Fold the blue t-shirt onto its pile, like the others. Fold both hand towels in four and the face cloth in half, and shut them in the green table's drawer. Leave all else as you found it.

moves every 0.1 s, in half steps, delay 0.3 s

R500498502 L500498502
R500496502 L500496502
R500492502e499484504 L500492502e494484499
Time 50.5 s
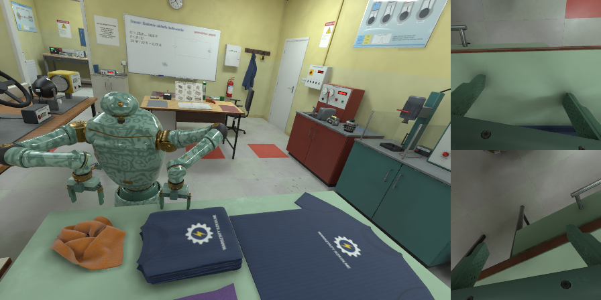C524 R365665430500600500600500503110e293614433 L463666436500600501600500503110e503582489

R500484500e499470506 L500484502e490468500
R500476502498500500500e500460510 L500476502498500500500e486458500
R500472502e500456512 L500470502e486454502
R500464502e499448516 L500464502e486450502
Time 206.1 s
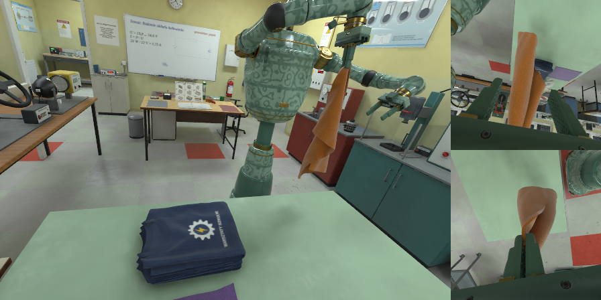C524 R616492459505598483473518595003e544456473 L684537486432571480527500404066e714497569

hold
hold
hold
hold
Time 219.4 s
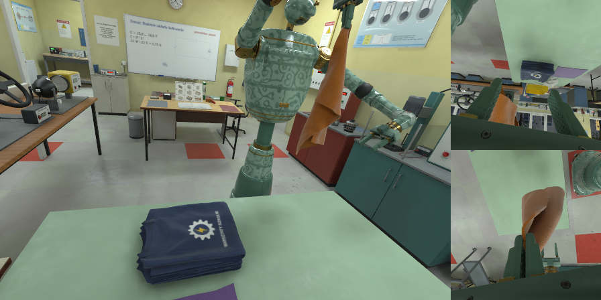C524 R607459464507597475473526593003e537435482 L682572475426564479519491402066e704515553

hold
hold
hold
R498498502500496500500
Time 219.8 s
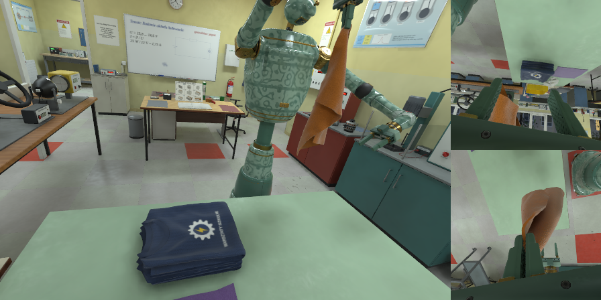C524 R607459464507597475473526593003e537435482 L682572475426564479519491402066e704515553

R500498502500490502500
R500498502499482504500
R500498500499476506500
R500498500499474506500
R502500502499474506500
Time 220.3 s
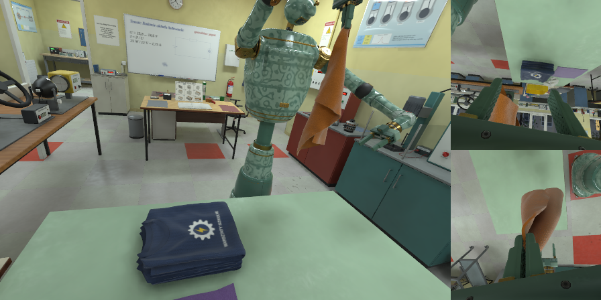C524 R607459465507597476468525591003e537435482 L682572475426564479519491402066e704515553

R502500502499472506500
R502498502499472506500
R500498502499472506500
R500500502499474506500
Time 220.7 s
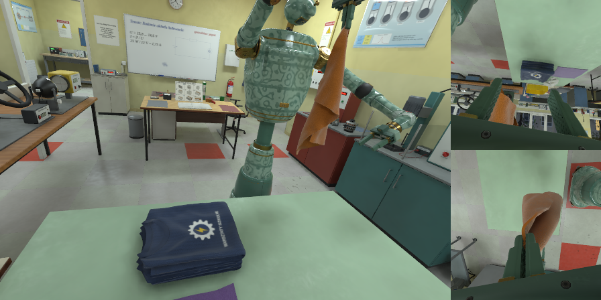C524 R607459465507597477451524584003e537434483 L682572475426564479519491402066e704515553

R502500502499474506500
R502498502499472506500e506502499
R502498502499472506500
R502498502499474506500
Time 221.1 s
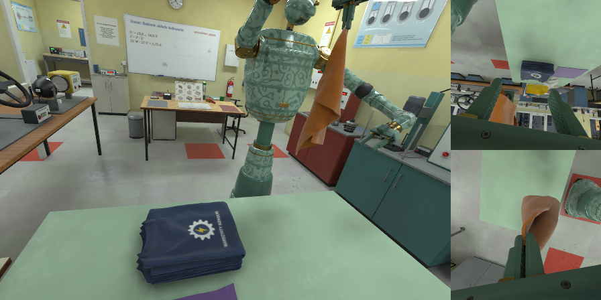C524 R607459465507597477434522572003e537433483 L682572475426564479519491402066e704515553

R502498500499474508500
R502498502499472508500
R502500502499472506500
R502500502499474506500
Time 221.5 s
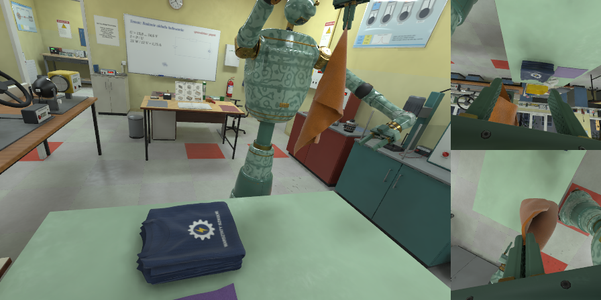C524 R608459465507597478420519558003e538433483 L682572475426564479519491402066e704515553

R502498502499474506500
R502498502499474506500
R502498502499474506500
R502500502499474506500
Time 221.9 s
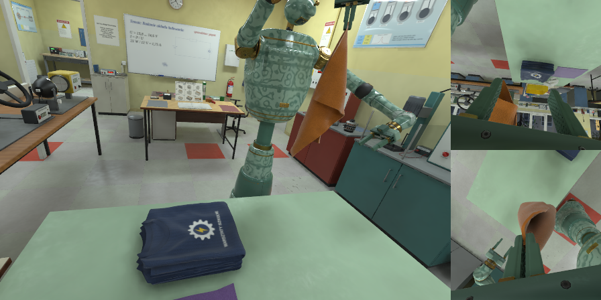C524 R608459465506598479410515541003e538432484 L682572475426564479519491402066e704515553

R502500502499472506500
R502498500499472506500
R504498501499472506500
R504498503499474506500
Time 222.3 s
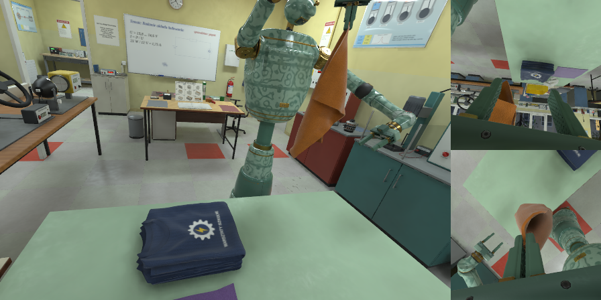C524 R609459465506598480403511523003e539431485 L682572475426564479519491402066e704515553

R504498503499474504500
R504498503499472504500
R502500502501472506500
R502500502499474506500
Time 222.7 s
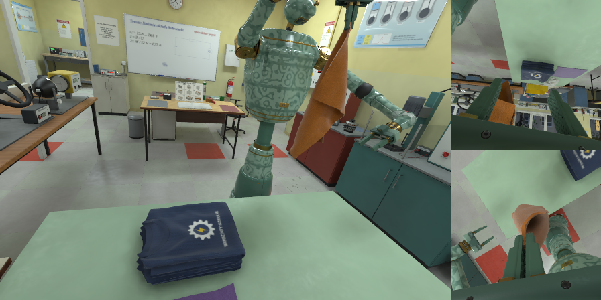C524 R610459465506598480400506503003e540431486 L682572475426564479519491402066e704515553

R504498503499474506500
R506498503499472504500
R506498503499472504500
R504500503499474506500
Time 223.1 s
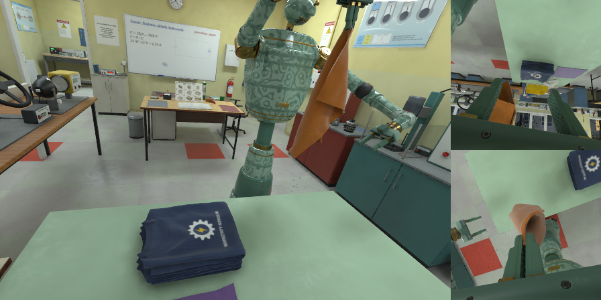C524 R611459465506598481401503483003e541430487 L682572475426564479519491402066e704515553

R504498503499474506500
R504498503499472504500
R506498503499472504500
R504500503499474506500
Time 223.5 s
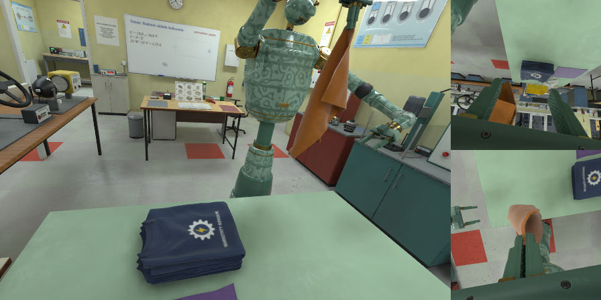C524 R612459466505598482406499465003e542430487 L682572475426564479519491402066e704515553

R504500503499474506500
R504498503499474506500
R504498503499478504500
R503500505500484502500
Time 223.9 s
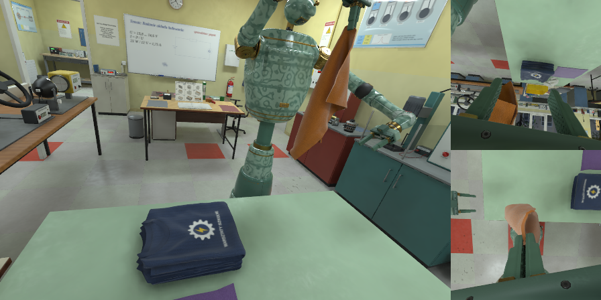C524 R613459466505598483415495447003e543429488 L682572475426564479519491402066e704515553

hold
R500498502500496500500
hold
hold
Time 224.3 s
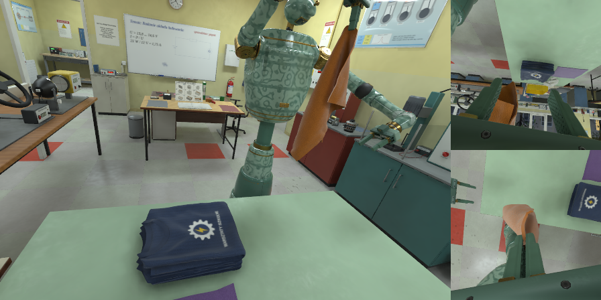C524 R614459467505598483424493436003e544429489 L682572475426564479519491402066e704515553

hold
hold
hold
hold
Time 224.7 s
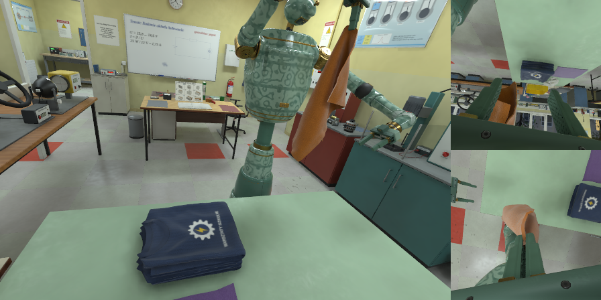C524 R614459467505598483424493435003e544429489 L682572475426564479519491402066e704515553

hold
hold
hold
hold
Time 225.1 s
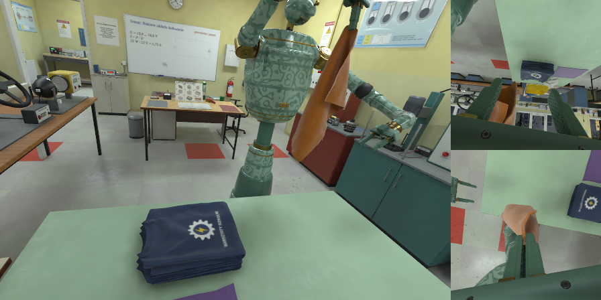C524 R614459467505598483424493435003e544429489 L682572475426564479519491402066e704515553

hold
hold
hold
hold
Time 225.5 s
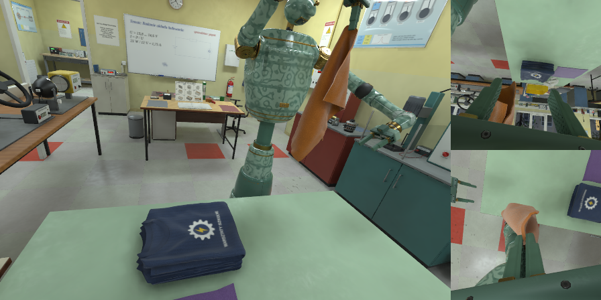C524 R614459467505598483424493435003e544429489 L682572475426564479519491402066e704515553

hold
hold
hold
hold
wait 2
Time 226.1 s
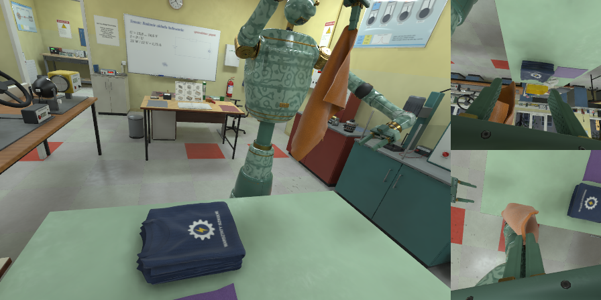C524 R614459467505598483424493435003e544429489 L682572475426564479519491402066e704515553

hold
hold
hold
hold
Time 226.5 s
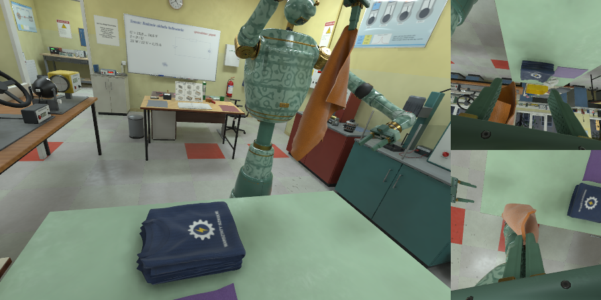C524 R614459467505598483424493435003e544429489 L682572475426564479519491402066e704515553

hold
hold
hold
hold
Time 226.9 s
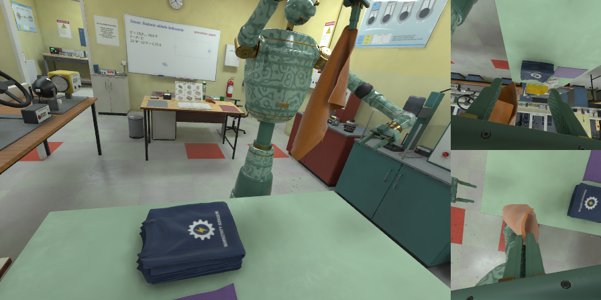C524 R614459467505598483424493435003e544429489 L682572475426564479519491402066e704515553

hold
hold
hold
hold
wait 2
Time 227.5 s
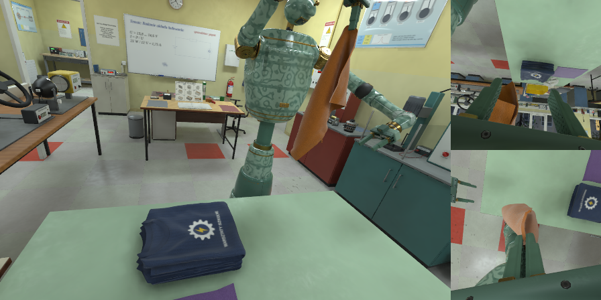C524 R614459467505598483424493435003e544429489 L682572475426564479519491402066e704515553

hold
hold
hold
hold
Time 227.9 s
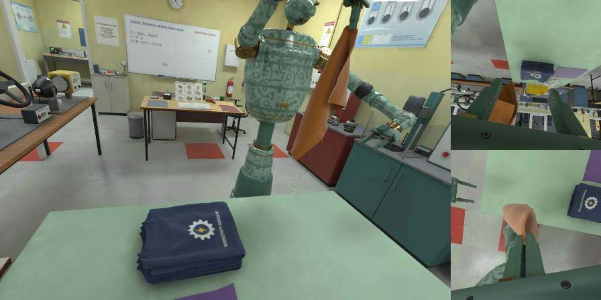C524 R614459467505598483424493435003e544429489 L682572475426564479519491402066e704515553

hold
hold
hold
hold
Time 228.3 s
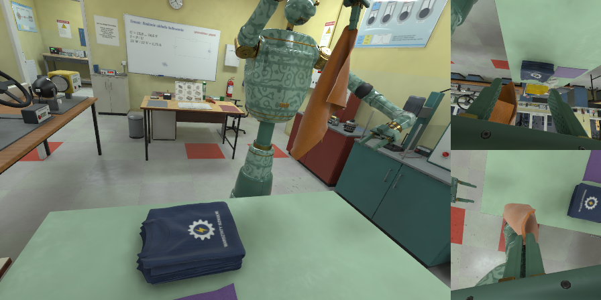C524 R614459467505598483424493435003e544429489 L682572475426564479519491402066e704515553

hold
hold
hold
hold
